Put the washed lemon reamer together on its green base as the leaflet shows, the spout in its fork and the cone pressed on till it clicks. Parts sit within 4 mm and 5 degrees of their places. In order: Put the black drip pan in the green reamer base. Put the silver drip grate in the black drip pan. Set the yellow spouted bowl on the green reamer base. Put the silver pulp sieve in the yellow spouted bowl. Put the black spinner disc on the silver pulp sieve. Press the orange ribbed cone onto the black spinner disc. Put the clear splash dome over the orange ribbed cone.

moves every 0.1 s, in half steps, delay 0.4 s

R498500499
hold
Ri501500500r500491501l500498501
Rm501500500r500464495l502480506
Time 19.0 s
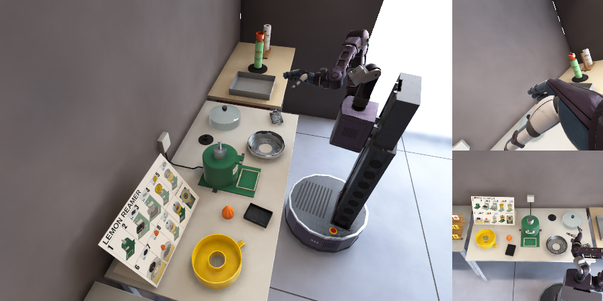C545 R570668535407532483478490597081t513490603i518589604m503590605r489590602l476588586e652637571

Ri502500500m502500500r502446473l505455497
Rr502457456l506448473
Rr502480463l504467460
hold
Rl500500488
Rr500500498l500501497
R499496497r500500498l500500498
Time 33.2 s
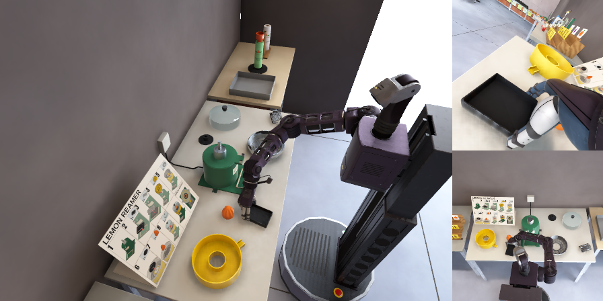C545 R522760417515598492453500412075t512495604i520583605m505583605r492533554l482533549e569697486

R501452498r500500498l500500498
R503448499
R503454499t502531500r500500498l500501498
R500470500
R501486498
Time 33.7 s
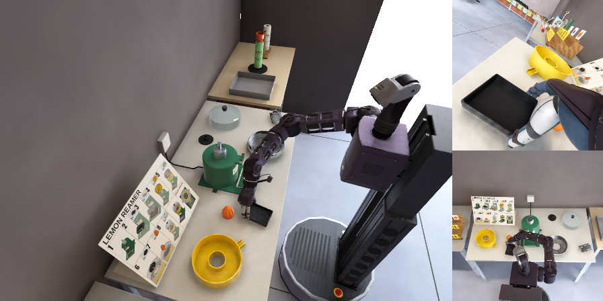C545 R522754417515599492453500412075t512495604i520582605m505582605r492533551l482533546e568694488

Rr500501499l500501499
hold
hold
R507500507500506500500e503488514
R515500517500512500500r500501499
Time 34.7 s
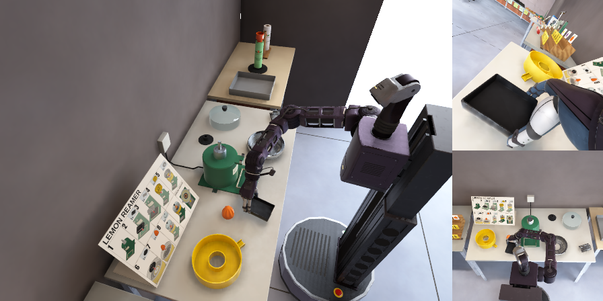C545 R524748420515599491446500416075t513495604i520582605m505582605r492535548l482535543e569687495

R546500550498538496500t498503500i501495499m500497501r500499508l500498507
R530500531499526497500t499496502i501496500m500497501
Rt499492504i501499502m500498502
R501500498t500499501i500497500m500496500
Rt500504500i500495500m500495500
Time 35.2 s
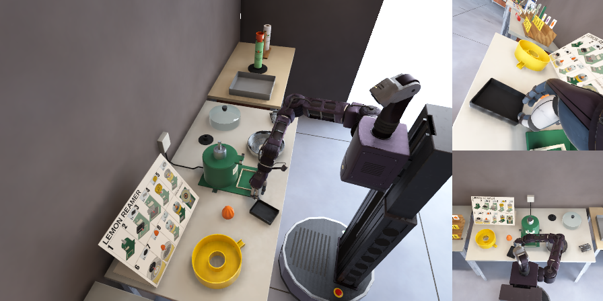C545 R535748433513598486423501436009t514535601i519555604m505558603r491535548l482534544e578685511

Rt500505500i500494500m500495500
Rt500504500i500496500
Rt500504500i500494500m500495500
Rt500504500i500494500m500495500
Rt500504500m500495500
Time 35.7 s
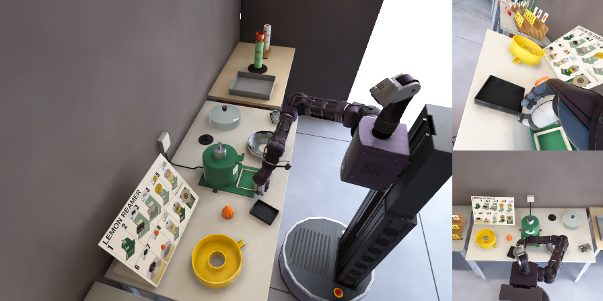C545 R537748434513598485420501440009t513531605i520552606m505555605r492534555l482533550e580686512

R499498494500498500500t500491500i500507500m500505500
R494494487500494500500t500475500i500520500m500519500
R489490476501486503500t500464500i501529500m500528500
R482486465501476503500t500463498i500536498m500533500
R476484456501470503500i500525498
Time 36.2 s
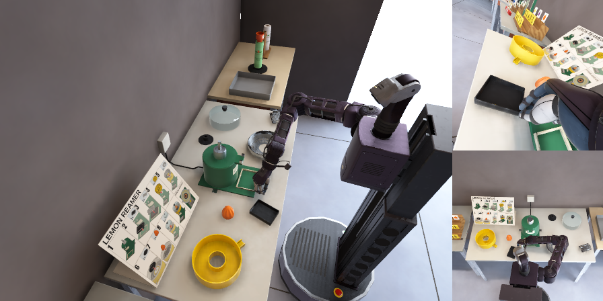C545 R537748434513598485421501439007t513531605i520550606m505552605r492534555l482533550e580685512

R472482451501468503500m500513499
R474490455501472503500
R484510469501482503500
R495526485502492501500
R500520496
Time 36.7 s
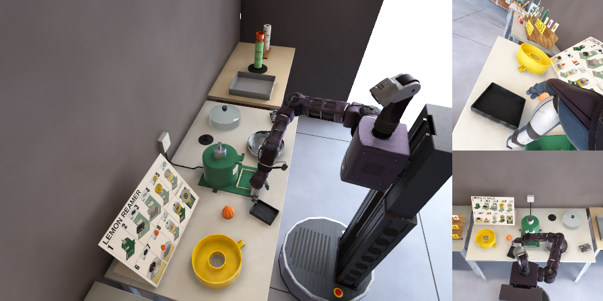C545 R531744425514598489436500423081t513491603i520589604m506589605r492534555l482533550e573681504

R501508498
hold
R501500498
hold
hold
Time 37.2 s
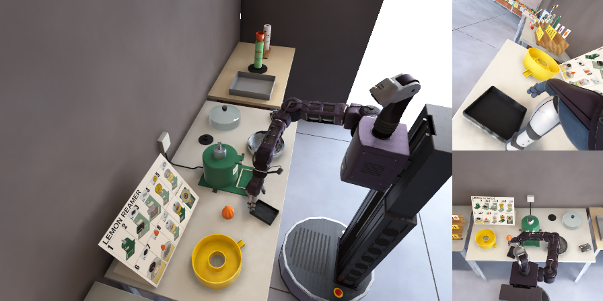C545 R530748422514599490440500420081t513490603i520589604m506590605r492534555l482533550e571684499

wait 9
R501516498e501508498
R501534498e500518493
R501550498498498499500e500528488
R500552500e504532490
R500544500499500502500
R501528498
R501514498
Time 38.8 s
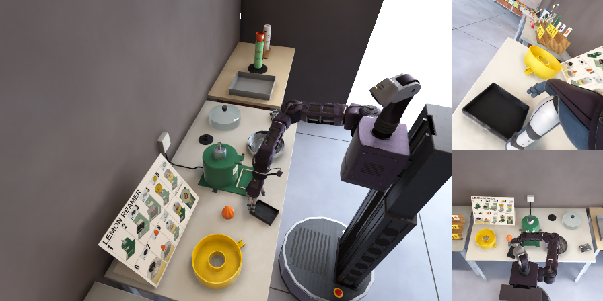C545 R530753422514598490441500419081t513490603i520589604m506590605r492534555l482533550e571687498

hold
hold
hold
Rt500510501i500492501m500495500
hold
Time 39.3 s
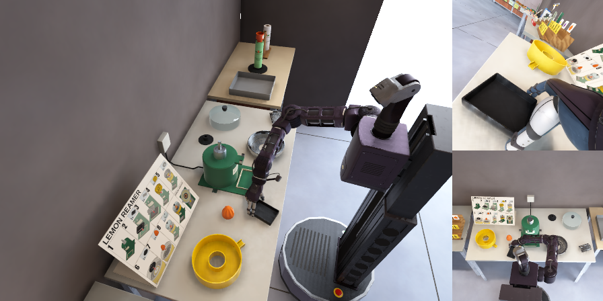C545 R529760422514598489441499419081t513490603i520589604m506590605r492534555l482533550e571691497

Ri500493501m500495500
Rt500501500i500499500m500495500
Rt500511502i499493502
Rt500522501i499487502m500490501r500500498l501500498
Rt501534499i499482502m500486500
Rr500500498
R501494498r500500498l501500498
R501482498r500500498
R501466498r500500498l501500498
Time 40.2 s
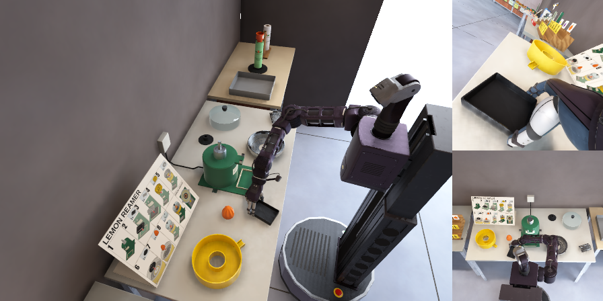C545 R529760423514598489441499419074t513497604i520584605m506584605r492534553l482533548e571691497

R501452498
R501448498r500500498l500500498
R501454498
R501468498
Rt502531499m499485500r500501498l500501499
